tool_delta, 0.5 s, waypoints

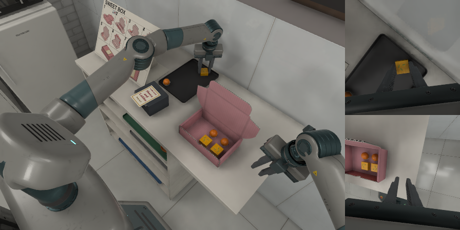R 289 707 296, -18 97 19, 66 26 -70, 22. L 164 793 877, -1 99 15, 100 0 2, 40. Camera 819, 0 80 59, 100 0 0

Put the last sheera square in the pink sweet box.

R500500500 L489490442499500507497
